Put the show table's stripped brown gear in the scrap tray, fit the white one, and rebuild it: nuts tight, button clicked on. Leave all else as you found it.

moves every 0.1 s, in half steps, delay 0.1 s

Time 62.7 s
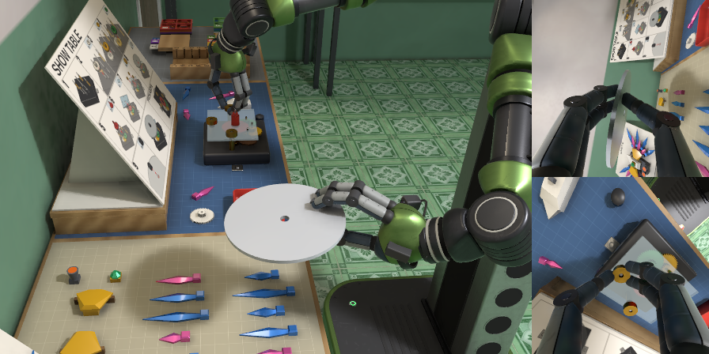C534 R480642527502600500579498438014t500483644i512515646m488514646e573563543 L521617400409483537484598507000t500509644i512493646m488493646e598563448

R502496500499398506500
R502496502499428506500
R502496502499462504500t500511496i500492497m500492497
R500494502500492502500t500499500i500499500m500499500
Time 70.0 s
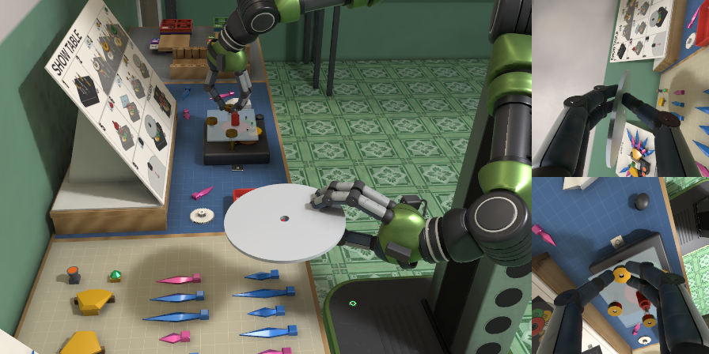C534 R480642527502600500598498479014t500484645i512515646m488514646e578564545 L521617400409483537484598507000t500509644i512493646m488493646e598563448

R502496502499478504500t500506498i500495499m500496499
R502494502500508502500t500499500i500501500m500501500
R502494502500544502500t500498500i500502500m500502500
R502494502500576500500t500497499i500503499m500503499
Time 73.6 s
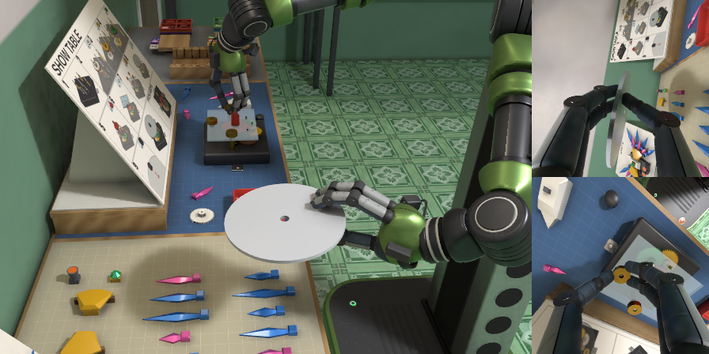C534 R481642528502600500579498438014t500483644i512514646m488514646e573563543 L521617401409483537484598507000t500509644i512493646m488493646e598563448

R500498500499398504500
R500498500499428504500
R500496500t500511496i500492497m500491497
R500496500498494502500t500499500i500499500m500499500
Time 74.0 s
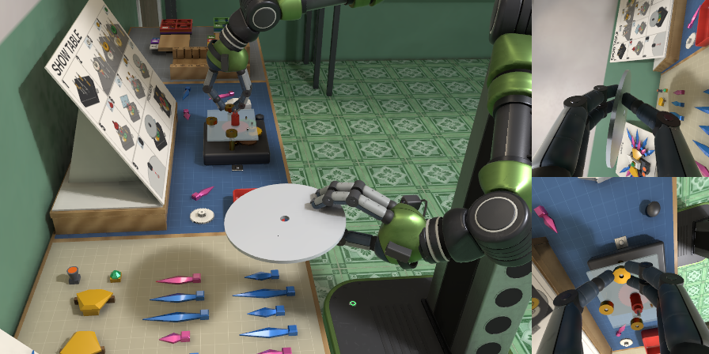C534 R480642527501600501600499496014t500483644i512514646m488515646e579564545 L521617400409483536484598507000t500509644i512493646m488493646e598563448

R502494500498528502500t500498500i500501500m500501500
R502494500500560502500t500497500i500502500m500502500
R502494500500592500500t500497500i500503500m500503500
R502496502500618500500i500503500
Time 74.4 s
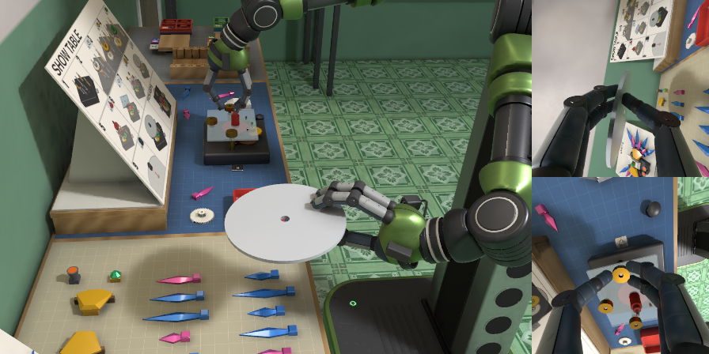C534 R481641527501600500599499488019t500480645i512516647m488517647e579564545 L522617400409483536484598507000t500509644i512493646m488493646e598563448

R500496502502634500500t500498500
R500498502502642502500
R500498502503644503500t500501500i500503500m500503500
R502498502502646500500t500500501
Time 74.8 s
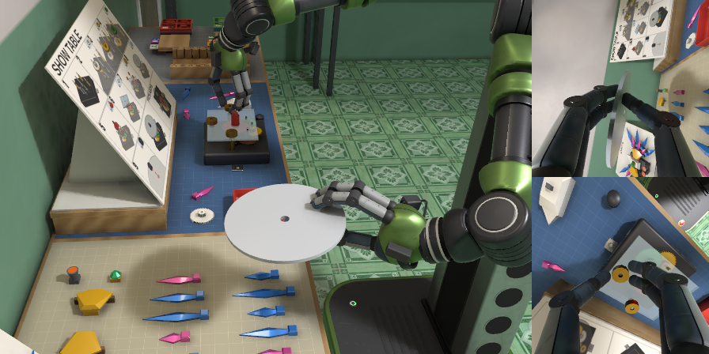C534 R481641527501600499567499426024t500478645i512519647m488519647e571563542 L521617400409483536484598507000t500509644i512493646m488493646e598563448

R503498503502646498500
R503500503500646498500
R506500501501638496500t500499500
R506502501501626496500
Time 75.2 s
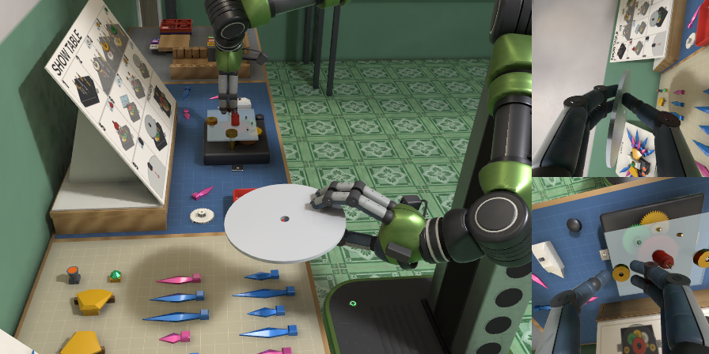C534 R481641528499600499490499401027t500478646i512522647m488521647e558560537 L521617400409483536484598507000t500509644i512493646m488493646e598563448

R506500501501602496500t500506500i500494500m500494500
R504500501500572498500t500505500
Rt500506500i500494500m500494500
R502498500498508500500t500506500i500494500m500494500
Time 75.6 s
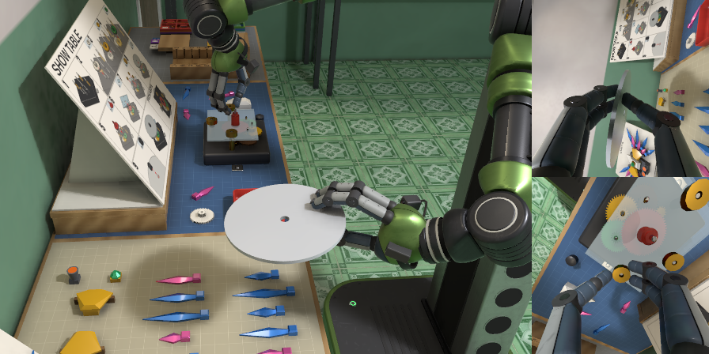C534 R481641528500600500433500425020t500481646i512518647m488518647e548556536 L521617400409483536484598507000t500509644i512493646m488493646e598563448

R502500500498478500500t500501499i500498499m500498499
R502500500498448500500t500509496i500492497m500492497
R502500500500420500500t500518492i500486494m500486494
R502500500500394500500t500524488i500481492m500482492
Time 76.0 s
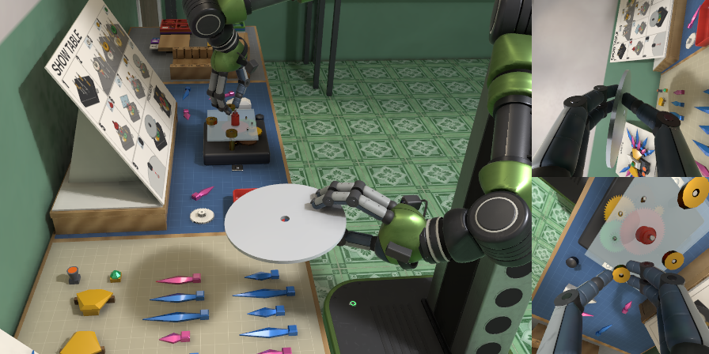C534 R481642528500600500438500422017t500482646i512516647m488516647e549557536 L521617400409483536484598507000t500509644i512493646m488493646e598563448

R502498500500378500500
R500498500502370500500
R502498500502368500500t500522490
R502498500502368502500
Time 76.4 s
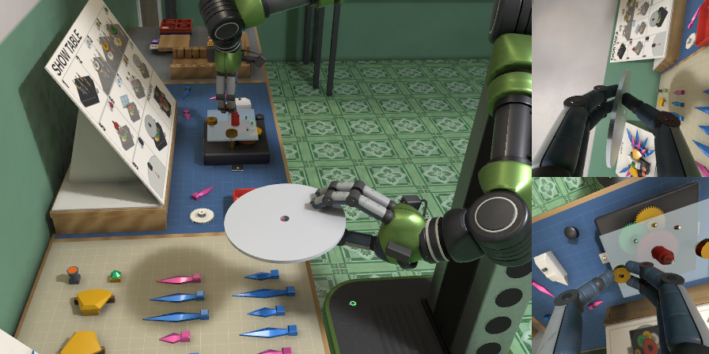C534 R481642528501600499497499400014t500484645i512515647m488514646e558560537 L521617401409483537484598507000t500509644i512493646m488493646e598563448

R502498500502374502500
R502496500502386502500
R502496500502410502500
R502496500500438502500
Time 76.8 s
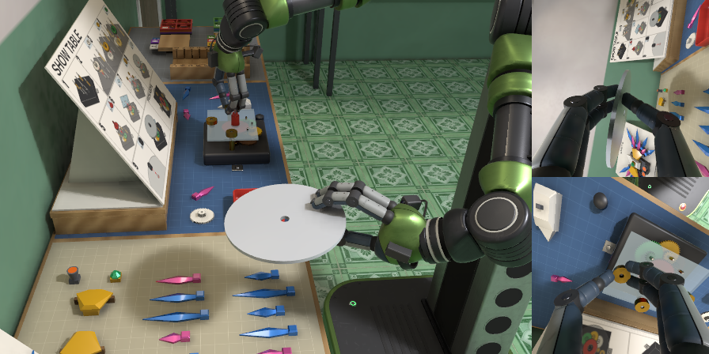C534 R480642528501600500558499418014t500484645i512515647m488514646e570563541 L521617400409483536484598507000t500509644i512493646m488493646e598563448

Rt500511496i500490497m500491497
R502496502500494502500t500499500i500499500m500499500
R502494502500524502500t500499500i500501500m500501500
R502494502500554502500t500498500i500502500m500502500
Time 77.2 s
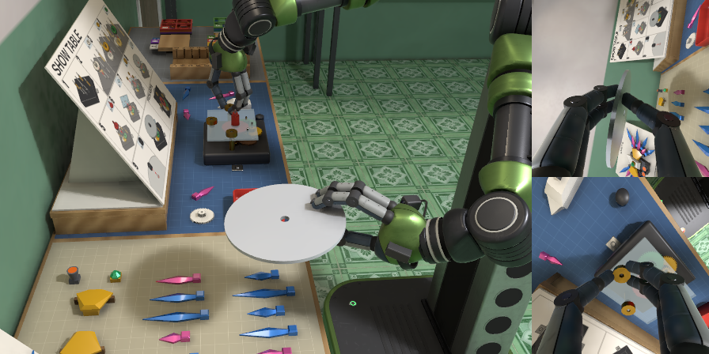C534 R480642527501600500582500442015t500483645i512516647m488515647e574563543 L521617400409483536484598507000t500509644i512493646m488493646e598563448

R502494502500582500500t500497499i500504499m500503499
R503498503500608500500t500497499m500503499
R503500503500616500500t500497500i500503500
R502502500502612500500t500499500i500503500m500503500
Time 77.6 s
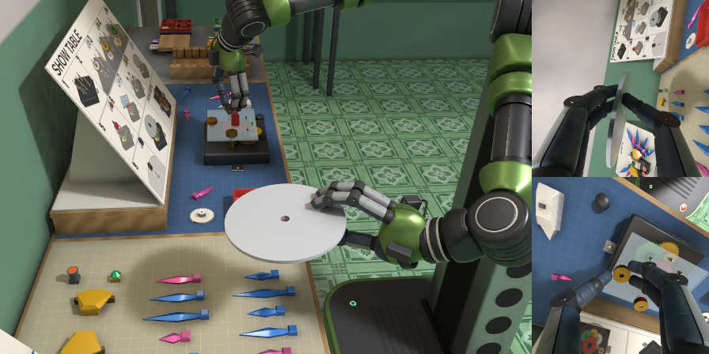C534 R481641528500600499552499415022t500479644i512519646m488519646e568563541 L522617400409483537484598507000t500509644i512493646m488493646e598563448

R502500500502590498500t500503501i500496500m500496500
R504500501500564498500t500503501m500496500
R503498503500538498500t500503501
Rt500504500i500495500m500496500
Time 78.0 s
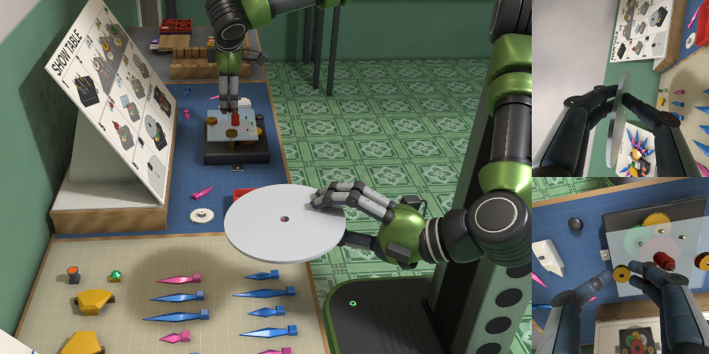C534 R481641528500600500503500400022t500480645i512519647m488519646e559560538 L521617400409483536484598507000t500509644i512493646m488493646e598563448

Rt500505500i500501500m500499500
R502500500500502500500t500501500i500499500
Rt500508496i500492497m500493497
Rt500517492i500485494m500486494 Lt500477488i500528482m500524485
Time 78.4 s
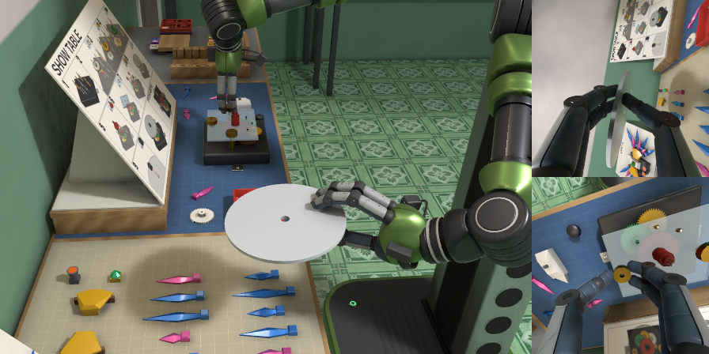C534 R481641528500600500491500400018t500483646i512518647m488518647e557560537 L522617400409483536484598507000t500509644i512493646m488493646e598563448

R502500500500498500500t500522489i500481492m500482493
R502498500500490500500
R502498500500478500500
R500498500500450500500
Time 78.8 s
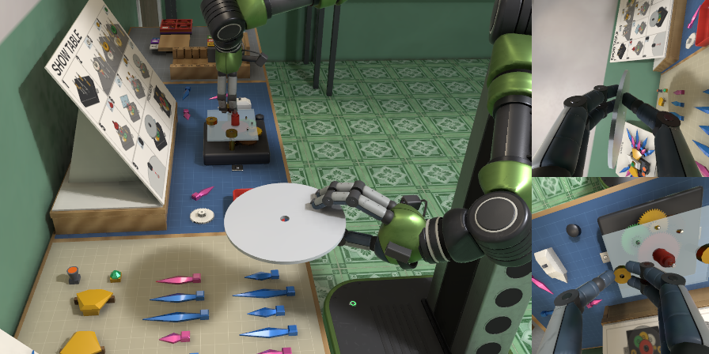C534 R481642528500600500493500400014t500484644i512516646m488516646e558560537 L521617400409483537484598507000t500509644i512493646m488494645e598563448

R500498498500422500500
R500498498500394500500
R500500498500374502500
R502498498500362502500
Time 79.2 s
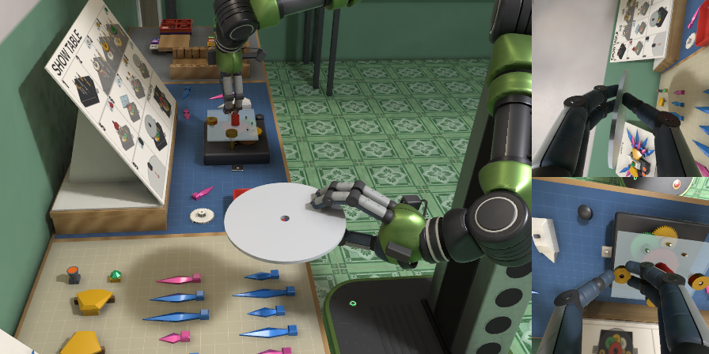C534 R481642528501600500530500405014t500484644i512515646m488515646e564562539 L521617400409483537484598507000t500509644i512493645m488494645e598563448

R502498498500358502500
R502498498500368502500
R502498500499384504500
R500498500499414504500
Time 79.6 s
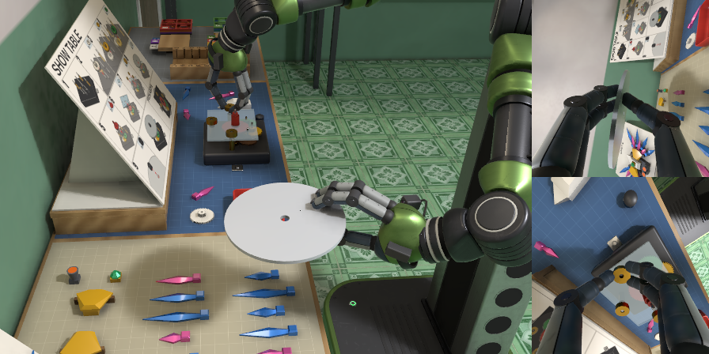C534 R481642527502600500592498462014t500484645i512515646m488515646e575564544 L521617401409483537484598507000t500509644i512493645m488494645e598563448

R500496500499442504500
R500494500500468502500
R502490500
hold
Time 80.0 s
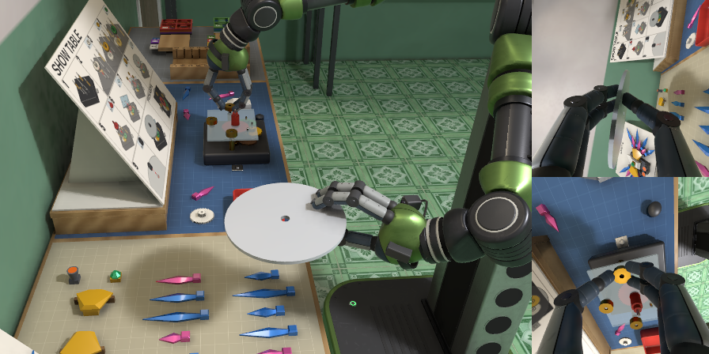C534 R480641527500600501600500494014t500484644i512515646m488515646e579564545 L522617400409483536484598507000t500509644i512493645m488494645e598563448

hold
Lt500476487i500527483m500523486
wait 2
R502488500
R499476504500502500500
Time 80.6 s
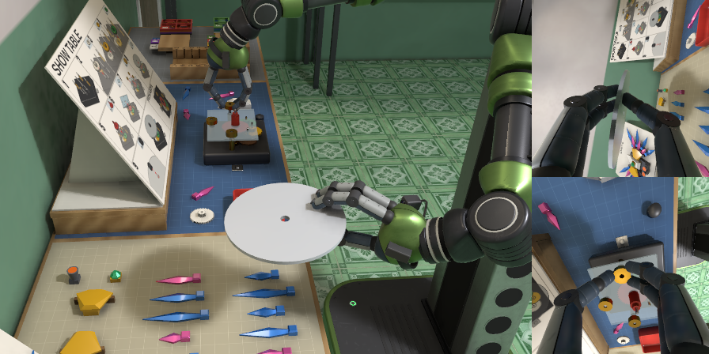C534 R480640527500600500600500495014t500484644i512515646m488515646e580564545 L521617400409483537484598507000t500509644i512493646m488494645e598563448

R494470515500512500500
R487470530500524500500
R478480550500536500500
R468488569500544500500
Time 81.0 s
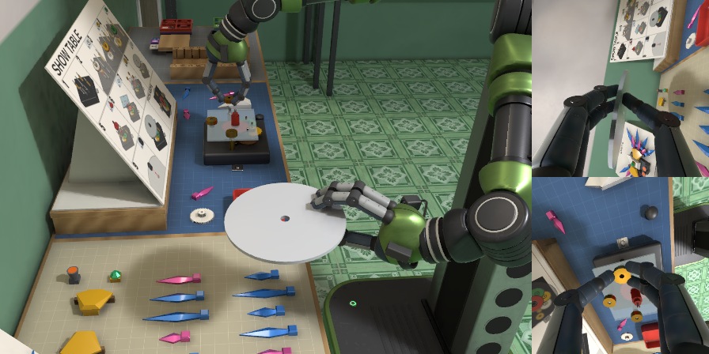C534 R480637529501600500599499490014t500484644i512515646m488515646e580564545 L521617400409483537484598507000t500509644i512493646m488494645e598563448

R463494582500546500500
R462498586500548500500
R461500588502546500500
R461500588502546500500
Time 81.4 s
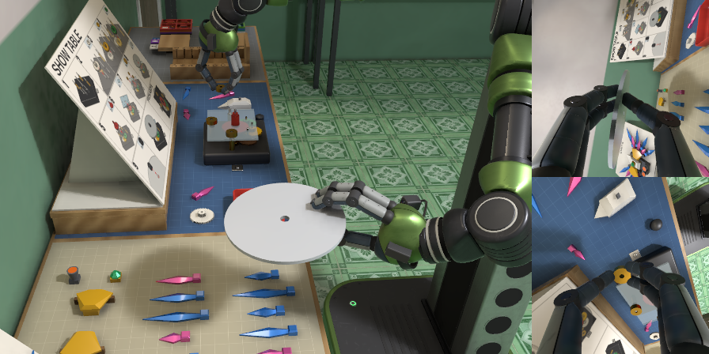C534 R474635541501600499594499465014t500484644i512515646m488515646e574563545 L521617400409483537484598507000t500509644i512493646m488494645e598563448

R460502587502546500500
R461506588502548500500
R462512586502548500500
R462520584502548500500
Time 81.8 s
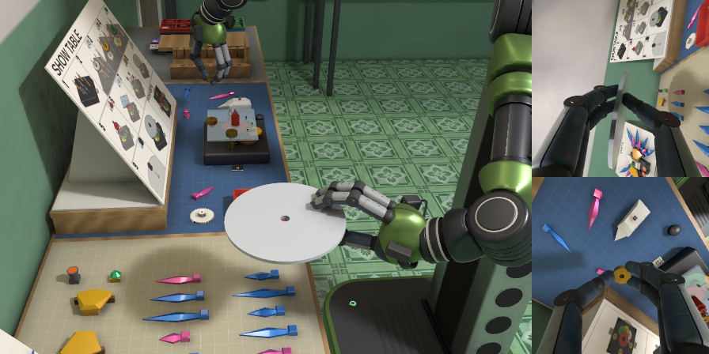C534 R467636556501600500581499441014t500484644i512515646m488515646e565562546 L521617400409483536484598507000t500509644i512493646m488494645e598563448

R463530580502546500500
R467542574502546500500
R474556562502546502500
R481566547502546502500
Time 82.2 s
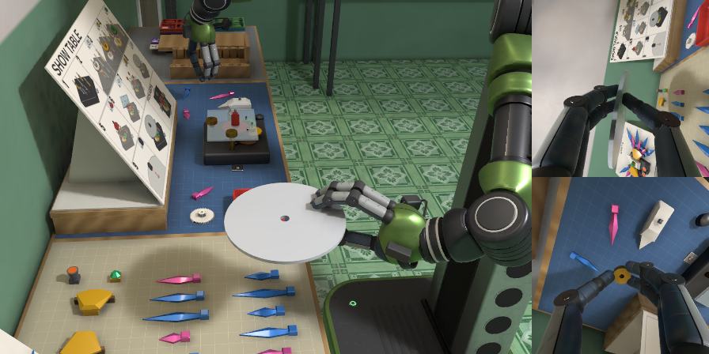C534 R461640568501600500564499423014t500484644i512515646m488515646e553559549 L521617400409483537484598507000t500509644i512493646m488494645e598563448

R489564528502538500500
R495556513500528500500
R501548504
R502540500t500515494i500487495m500487495
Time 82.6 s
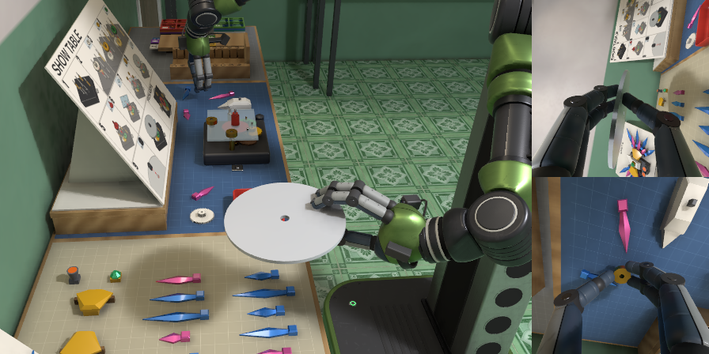C534 R458652576501600500542500409014t500484644i512515646m488515646e539553551 L521617401409483536484598507000t500509644i512493646m488494645e598563448

R504526501t500505498i500496498m500495498
Rt500499500i500501500m500501500
Rt500498500i500502500m500502500
Rt500497500i500503500m500503500
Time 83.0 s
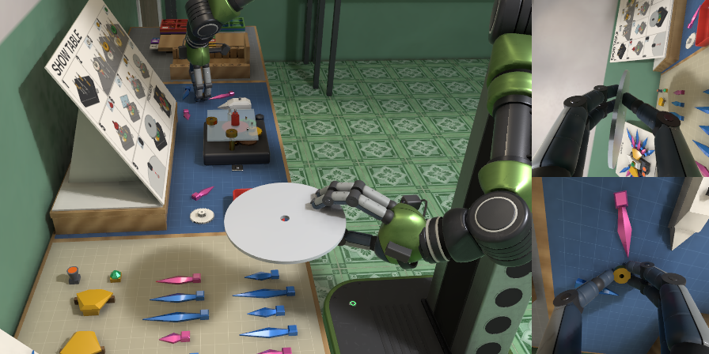C534 R458658576501600500539500408016t500483645i512516646m488516646e532548552 L521617400409483537484598507000t500509644i512493646m488494645e598563448

R502498498t500496500i500504500m500504500
Rt500494500i500507500m500507500
Rt500494500
Rt500496501m500503501
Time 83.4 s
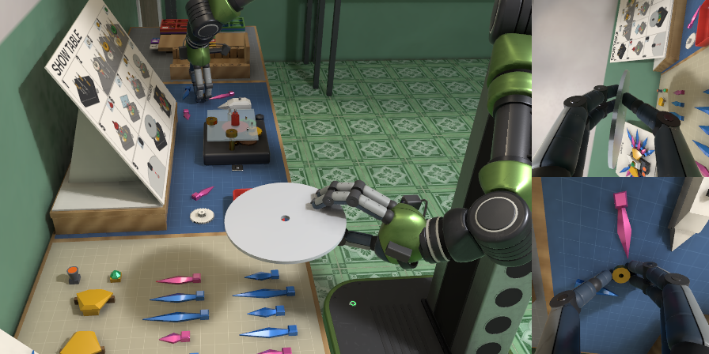C534 R458658576500600500539500408025t500478645i512520646m488521646e532548552 L522617401409483536484598507000t500509644i512493646m488494645e598563448

hold
hold
Rt500503499i500497499m500497499
Rt500507498i500494499m500495498
hold
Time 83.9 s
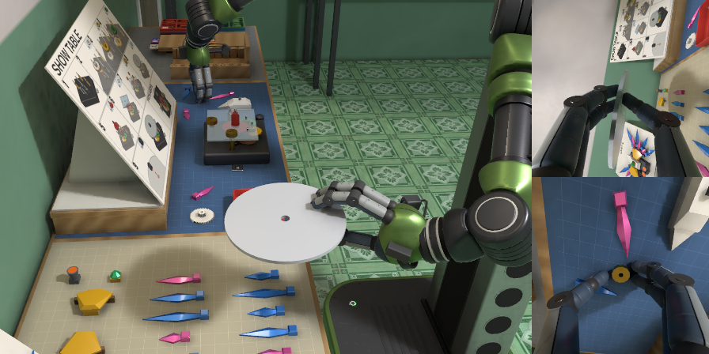C534 R458657576500600500539500408031t500475645i512524646m488523647e532548552 L522617400409483537484598507000t500509644i512493646m488494645e598563448

Rt500497501i500502501m500503501
hold
hold
R502480500500504500500
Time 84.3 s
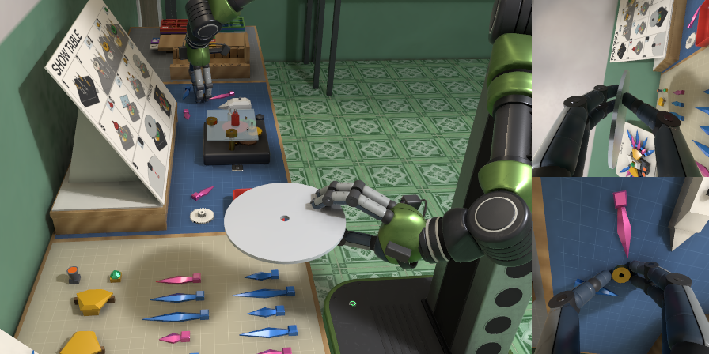C534 R457658576500600500539500408028t500477645i512522646m488522646e532548552 L521617401409483537484598507000t500509644i512493646m488494645e598563448

R502460500500508500500
R503438495500520500500
R507426487500534500500
R510420474500544500500 Lt500475486m500523487
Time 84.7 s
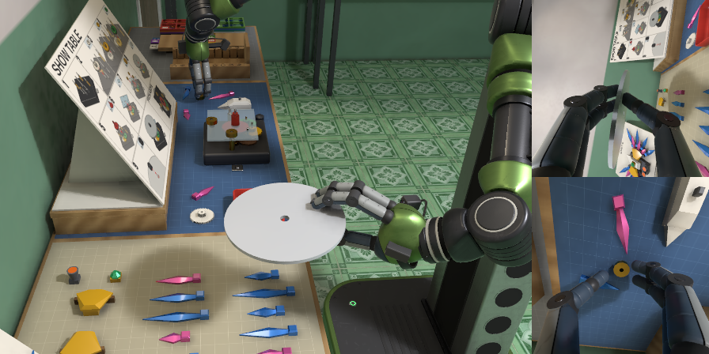C534 R457652576500600500535500406032t500475645i512524646m488524647e537551551 L521617401409483537484598507000t500509644i512493646m488494645e598563448

R513418460500548500500
R515426442500548500500
R518436430500548498500
R521450419500548498500
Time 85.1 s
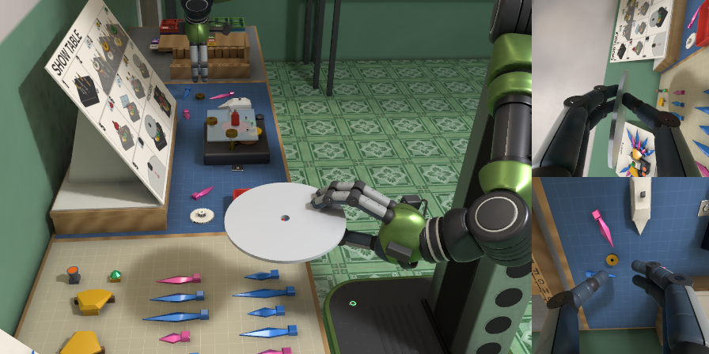C534 R459639570500600500510500400032t500475645i512524646m488524647e542554548 L521617401409483536484598507000t500509644i512493646m488494645e598563448

R522464413500548498500
R523476407500548500500
R524482405498548500500
R524488405498550500500
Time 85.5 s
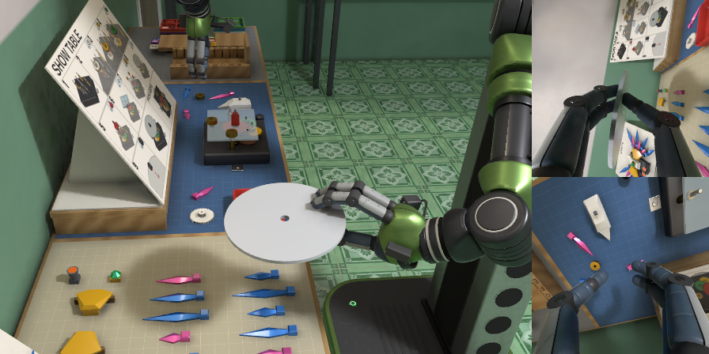C534 R462633556500600500482500402032t500475645i512524646m488524647e543555544 L521617400409483536484598507000t500509644i512493646m488494645e598563448

R524494405498550498500
R524498405500548498500
R524498405500546498500
R524498403500536500500
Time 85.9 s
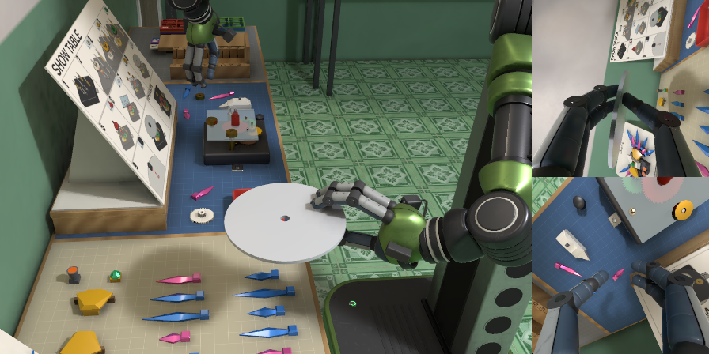C534 R466631540500600500455500411032t500475645i512524646m488524647e540553539 L521617400409483536484598507000t500509644i512493646m488494645e598563448

R524498403498524500500
R526500405498506500500
R524502413498494498500
R520506433498500500500
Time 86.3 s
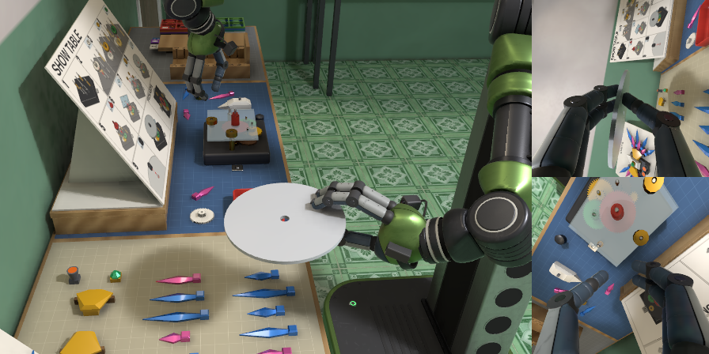C534 R469631524500600501441500419032t500475645i512524646m488524647e539552533 L521617400409483536484598507000t500509644i512493646m488494645e598563448

R512510456498514500500
R508512473498526500500
R506514483500532500500
R505514489500536500500
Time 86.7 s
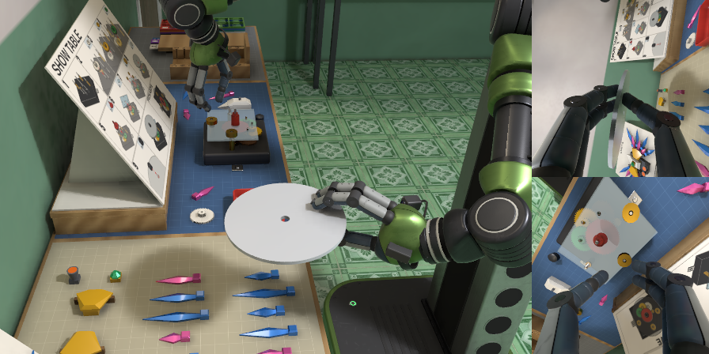C534 R472633514500600500438500422032t500475645i512524646m488524647e538550529 L522617400409483536484598507000t500509644i512493646m488494645e598563448

R503512495500538500500
R502510498498540500500
R502508500498542500500
R502508500498542500500
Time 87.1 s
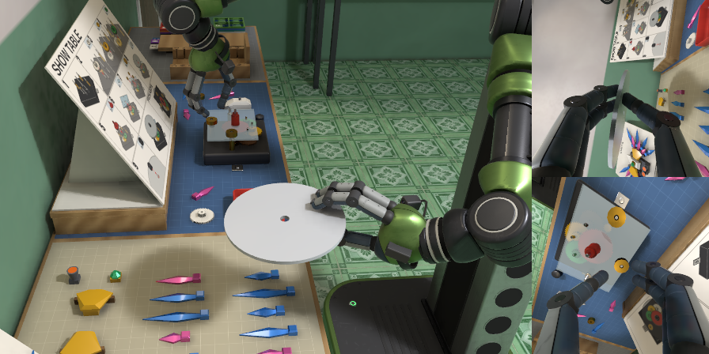C534 R472635512500600500422500437032t500475645i512524646m488524647e534548528 L521617400409483536484598507000t500509644i512493646m488494645e598563448

R504508501500540500500
R504506501500528500500
hold
hold
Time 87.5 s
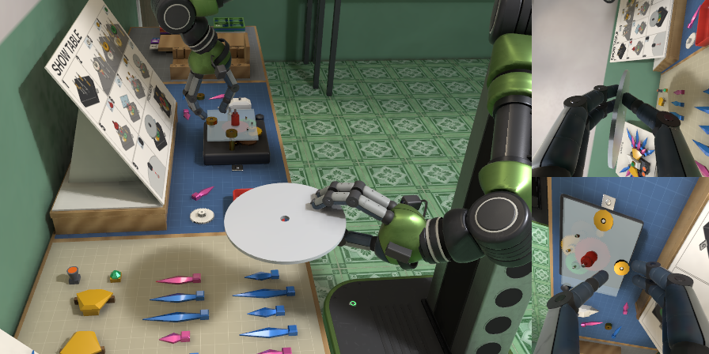C534 R472637512500600500410500456032t500475645i512524646m488524647e532546529 L521617400409483536484598507000t500509644i512493646m488494645e598563448

hold
hold
R502506500t500502500i500499500m500498500
R502512502t500506499i500496499m500495499
R502518500t500502500i500498500m500498500
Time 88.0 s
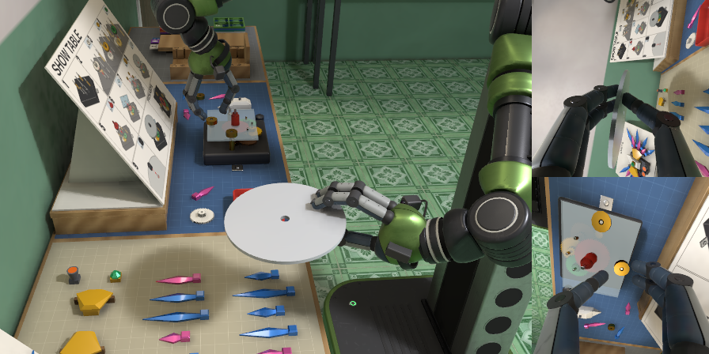C534 R472637512500600500409500458031t500475645i512524646m488524647e531546529 L521617400409483536484598507000t500509644i512493646m488494645e598563448

R502520500t500499500i500501500m500501500
R502518500
R502514500i500501500
hold
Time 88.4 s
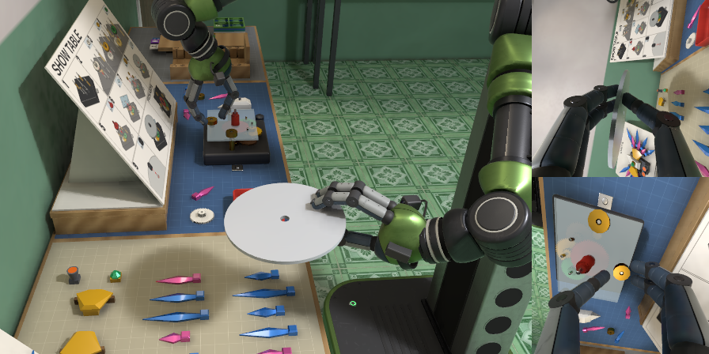C534 R472641512500600500409500458029t500476645i512523646m488522647e529544528 L521617400409483536484598507000t500509644i512493646m488494645e598563448

hold
hold
Rt500504500i500497500m500496500
Ri500496500m500495500
Rt500504500i500496500m500495500
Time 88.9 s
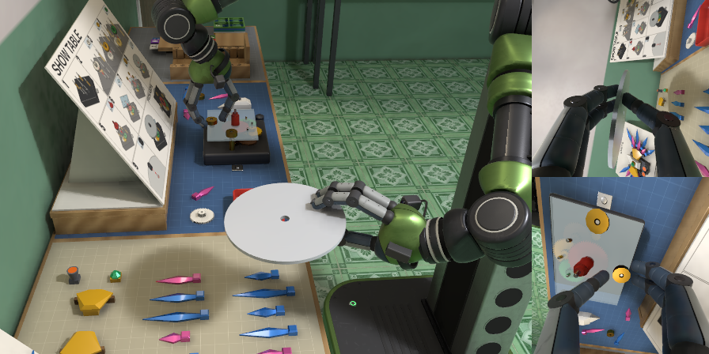C534 R472642512500600500409500458029t500477645i512522646m488522647e528543528 L521617400409483536484598507000t500509644i512493646m488494645e598563448

Rt500504500i500496500m500495500
Rt500504500i500496500m500495500
Rt500504500i500496500m500495500
Rt500499500i500496500m500500499
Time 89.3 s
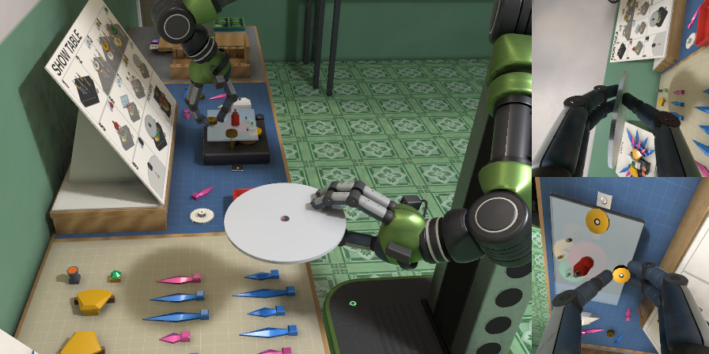C534 R472642512500600500409500458018t500481646i512517646m488517647e528543528 L521617400409483536484598507000t500509644i512493646m488494645e598563448

Rt500504499i500498500m500496499
Rt500513495i500492497m500489496
Rt500521491i500486494m500483494
R502498502500498500500t500516493i500488495m500487495
R502498502500490500500m500486495
R502498502500478500500
R500498502500454502500
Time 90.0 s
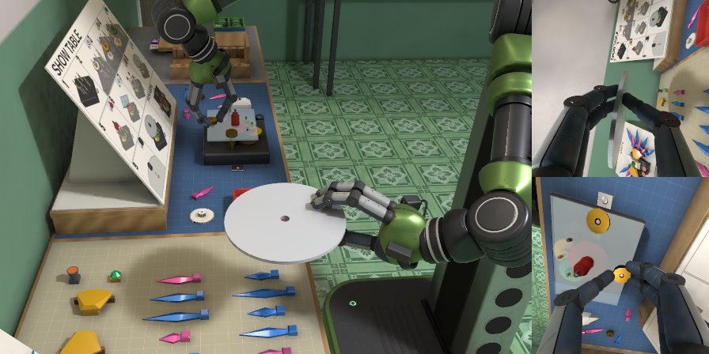C534 R472642512500600500410500456015t500484645i512515646m488515647e528543528 L521617400409483536484598507000t500509644i512493646m488494645e598563448

R500498502500426502500
R500498502500396500500
R500498502500374500500t500518492i500487495m500486494
R500498502500362500500t500520491i500486494m500484493
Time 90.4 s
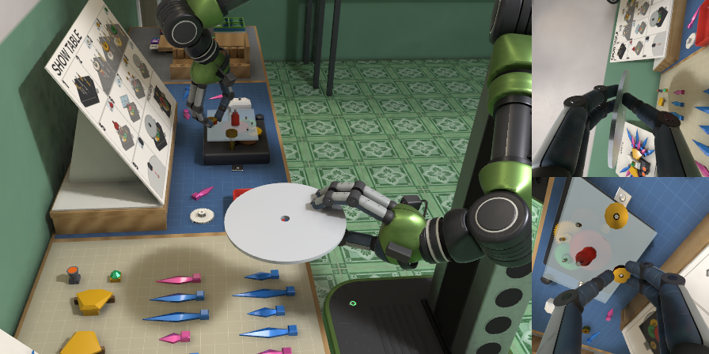C534 R472642512500600499432499427015t500483645i512515646m488515646e532546527 L522617400409483536484598507000t500509644i512493646m488494645e598563448

R500498500502358500500t500522490i500484494m500482493
R500498500502356502500
R500498500502354502500
R500498500502354502500
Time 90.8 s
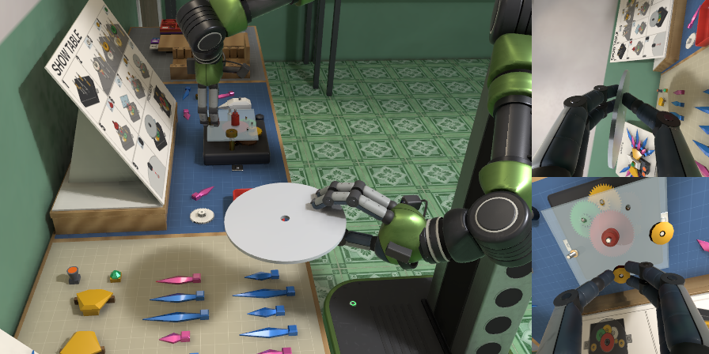C534 R472642512501600499494499400014t500483645i512514646m488514646e545554529 L522617400409483537484598507000t500509644i512493646m488494645e598563448

R500498500502356502500
R500498500500370502500
R500496500500386502500
R500496500499416504500
